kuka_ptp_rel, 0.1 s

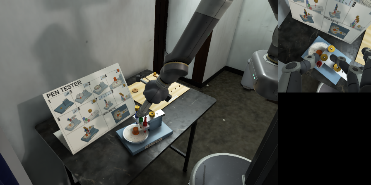R joints -47 43 -23 122 7 -7 123, 582 189 171, 47 -2 -88, -5 -100 0, 30, tips 0 -27 176, 30 109 168, 0 26 179, -30 115 165. Torso joints 872. Base. Camera 368 853 745, 27 -78 -57, -95 -32 -1

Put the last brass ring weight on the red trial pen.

GRIP(33.3)
SET_index({index_x 0.0, index_y 0.8, index_z -1.6})
SET_ring({ring_x 0.0, ring_y 3.8, ring_z -2.6})
